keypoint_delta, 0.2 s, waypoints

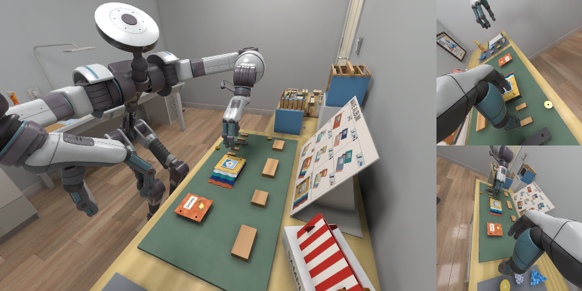R -227 282 282, -1 100 1, 84 1 55, 77, tips 21 9 153, 30 107 155, 6 107 154. L 31 409 705, 0 100 0, 37 0 93, 77, tips 21 -10 154, 30 -106 155, 6 -107 154. Camera 506, -4 53 85, 100 7 0

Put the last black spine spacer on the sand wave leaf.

R500500500497500497504500502t500500500i500500500m500500500 L502500516473500501531500497t500500500m500500500
